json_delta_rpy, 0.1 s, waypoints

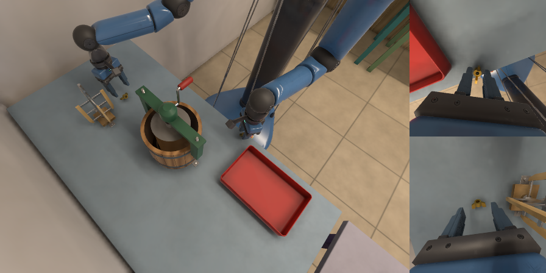R 584 -327 62, -3 17 -98, 98 21 0, 60. L 363 169 28, 0 0 -100, -57 -82 0, 26. Base. Camera 748 263 739, -33 -25 -91, -68 73 5

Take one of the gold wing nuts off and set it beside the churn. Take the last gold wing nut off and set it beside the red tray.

{"right": {"position": {"x": 0.1, "y": 1.0, "z": -5.3}, "rotation": {"roll": -0.1, "pitch": 0.0, "yaw": 0.3}}, "left": {"position": {"x": 0.2, "y": 0.1, "z": 0.0}, "rotation": {"roll": 0.0, "pitch": 0.0, "yaw": 0.1}}, "base": {"forward": 0.4, "left": -0.1, "turn_left": 0.0}}
